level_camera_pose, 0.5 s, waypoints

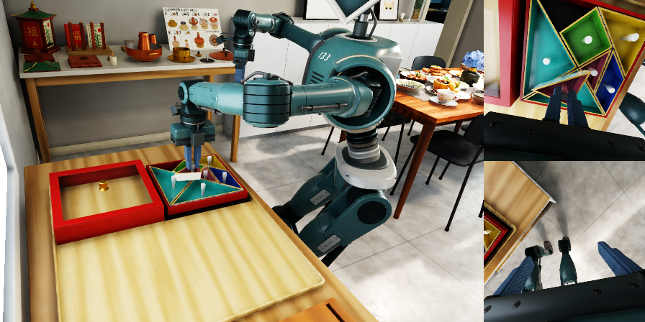R 24 382 1281, 0 100 0, 11 0 99, 110. L -96 508 875, 1 100 -1, 89 0 46, 12. Base. Camera 617, 4 49 87, 100 -8 0
R506595570500600500511500599110 L476627469501600499589500546012 B500500500

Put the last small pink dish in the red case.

L456629491500600500600500495000
